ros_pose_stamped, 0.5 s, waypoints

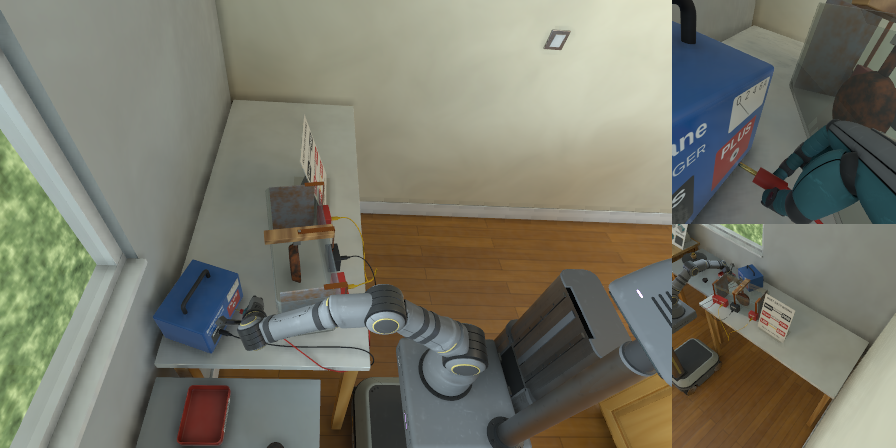R 620 -151 880, 41 -16 -90, -32 -95 3, 2, tips 12 30 104, 13 50 105, 5 38 52. Base. Camera 435 378 1906, -6 -65 -76, -100 1 7
pose: {position: {x: 0.6202, y: -0.1508, z: 0.8801}, orientation: {x: 0.962, y: -0.157, z: 0.220, w: 0.050}}
gripper: {position: 0.0016}
thumb: {thumb_x: 0.0120, thumb_y: 0.0297, thumb_z: 0.1038}
index: {index_x: 0.0133, index_y: 0.0496, index_z: 0.1050}
middle: {middle_x: 0.0052, middle_y: 0.0381, middle_z: 0.0524}
base: {forward: 0.0000, left: 0.0000, turn_left: 0.000}

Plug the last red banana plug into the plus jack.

pose: {position: {x: 0.6197, y: -0.1741, z: 0.8639}, orientation: {x: 0.960, y: -0.145, z: 0.230, w: 0.071}}
gripper: {position: 0.0001}
thumb: {thumb_x: 0.0137, thumb_y: 0.0404, thumb_z: 0.1003}
index: {index_x: 0.0150, index_y: 0.0391, index_z: 0.1011}
middle: {middle_x: 0.0051, middle_y: 0.0371, middle_z: 0.0573}
base: {forward: 0.0002, left: 0.0001, turn_left: 0.000}
